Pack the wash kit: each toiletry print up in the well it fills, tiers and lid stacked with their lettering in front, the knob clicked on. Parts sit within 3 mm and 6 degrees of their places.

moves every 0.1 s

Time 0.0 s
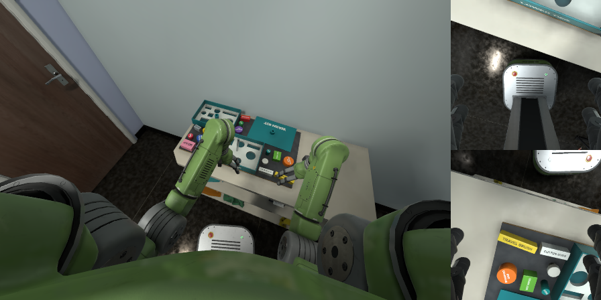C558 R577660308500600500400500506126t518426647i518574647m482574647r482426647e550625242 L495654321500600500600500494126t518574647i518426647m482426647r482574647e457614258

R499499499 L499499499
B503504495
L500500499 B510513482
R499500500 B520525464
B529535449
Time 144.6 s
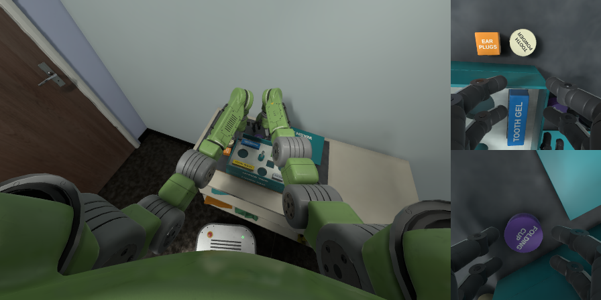C558 R551676386500600500559499419054t518465647i518535647m482535647r482465646e550602309 L515660373504599510529489595040t519528647i518472647m482472647r482528646e478606296

L468509517490495504500
R499500498 L475515513493496504500
L485520507496498502500
L492523502498499501500
L497523499
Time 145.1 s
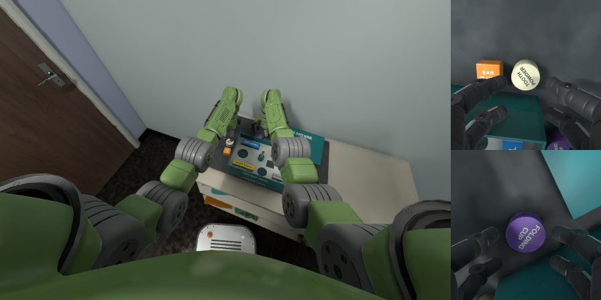C558 R550677386500600500559500419054t518465647i518535647m482535647r482465646e550602309 L505670378500600500524500597040t519528647i518472647m482472647r482528646e476601306

L499520499
R499499498 L499515499
L499509499
hold
hold
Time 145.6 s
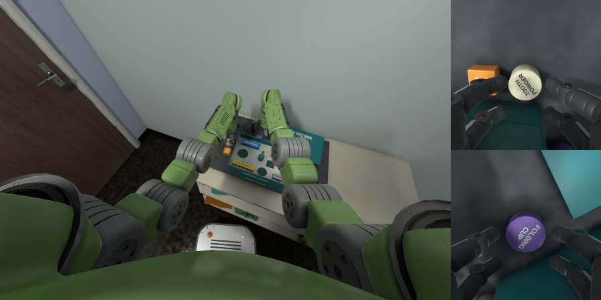C558 R550677386500600500559500419054t518465647i518535647m482535647r482465646e549602309 L505676378500600500524500597040t519528647i518472647m482472647r482528646e476604307

hold
hold
hold
R501499498 L500499498
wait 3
R499502499 L494496499
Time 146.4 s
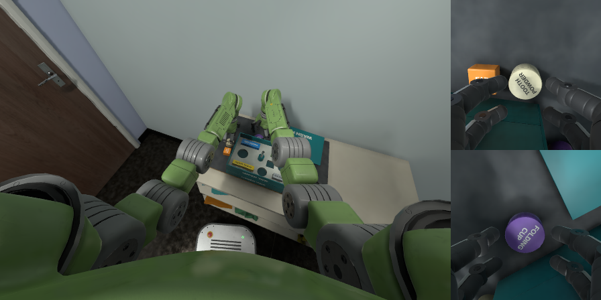C558 R550677386500600500559500419054t518465647i518535647m482535647r482465646e550602309 L505675378500600500524500597040t519528647i518472647m482472647r482528646e476604307

R499506499 L487493499
R498512498501500500500 L477488500
R498516498 L468484501
R499517498 L467484501
R499514499t500503500i500497500m500497500r500503500 L471487500
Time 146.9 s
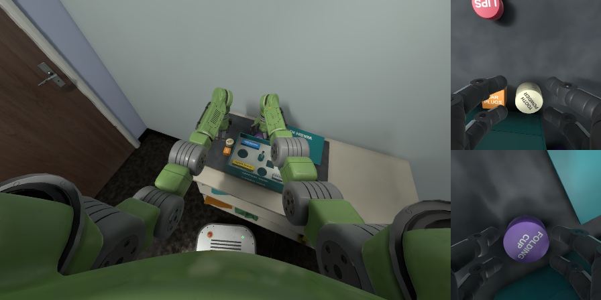C558 R550684386500600500559500419054t518465647i518535647m482535647r482465646e550604310 L494669379500600501524499597040t519528647i518472647m482472647r482528646e470604304

R500510498t500505500i500495500m500495500r500505500 L480493500
R500505498t500505500 L490498499
Rt500505500i500495500m500495500r500505500 L496499499
R500500498t500505500i500495500m500495500r500505500
Rt500505500i500495500m500495500r500505500
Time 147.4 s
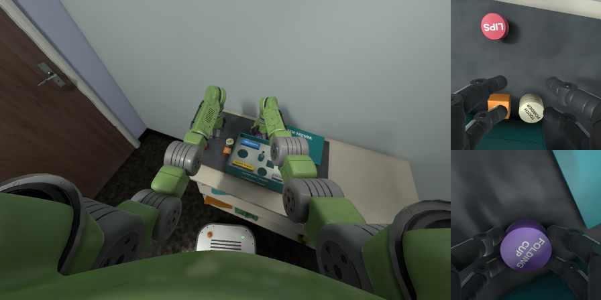C558 R550687386500600500559500419042t518471647i518529647m482530647r482470647e550604311 L488668379500600500524500597040t519528647i518472647m482472647r482528646e467604304

Rt500503499i500496499m500496499r500504499
Rt500507498i500489497m500489497r500510498
R500499498t500511496i500483495m500483495r500516495
R500495498t500512496i500483495m500483495r500517495
R500490498
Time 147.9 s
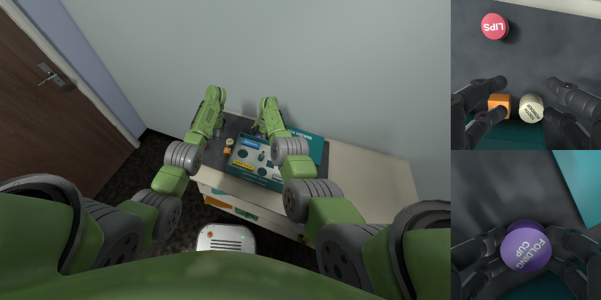C558 R550686386500600500559500419039t519473646i518528646m482528646r482472646e550604311 L488668379500600500524500597040t519528647i518472647m482472647r482528646e467604304

R500483498t500511497r500515496
R500475498
R500468498
R499464498
R499463498
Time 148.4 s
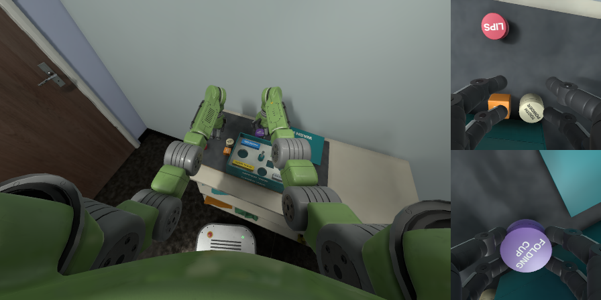C558 R550672386500600501559501419038t519473646i518528646m482528646r482472646e550603308 L488668379500600500524500597040t519528647i518472647m482472647r482528646e467604304

R499462498
R498464496500501500500
R496467493500504500500
R490474486499510500500
R483481479499517500500
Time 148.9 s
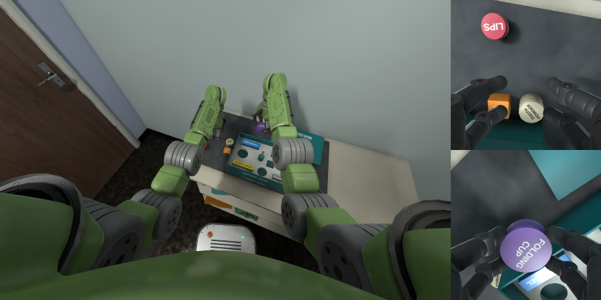C558 R547655382500600501550501414038t519473646i518528646m482528646r482472646e549599305 L488668379500600500524500597040t519528647i518472647m482472647r482528646e467604304

R476491469499524500500
R471500463499530500500
R468507458499534500500
R467512457499535500500
R468517459499533500500
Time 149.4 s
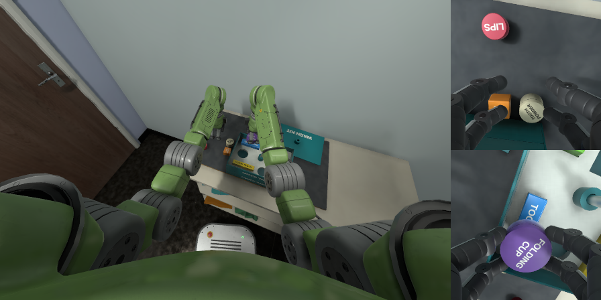C558 R532657363500600501497501400038t519473646i518528646m482528646r482472646e543610289 L488668379500600500524500597040t519528647i518472647m482472647r482528646e467604304

R471519464499530500500
R477518471499524500500
R484516478499518501500
R490511487500510501500
R496507494500504500500
